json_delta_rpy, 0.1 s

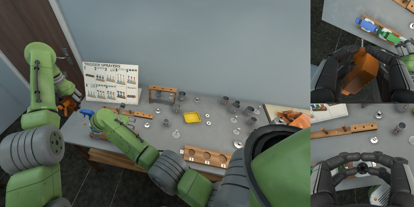R 592 -55 179, 43 -38 -82, -65 -76 0, 0, tips 18 -9 126, 18 5 124, -18 18 130, -18 -18 131. L 650 164 344, 0 0 -100, -18 -98 0, 11, tips 18 13 146, 18 -14 146, -18 -14 145, -18 14 146. Base. Head -22 48. Camera 109 -28 841, 62 -25 -74, -37 -93 0

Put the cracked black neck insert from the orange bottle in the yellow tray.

{"right": {"position": {"x": -0.1, "y": -0.1, "z": 1.9}, "index": {"index_x": 0.0, "index_y": -1.0, "index_z": -0.4}}, "left": {"grip": 0.00}}
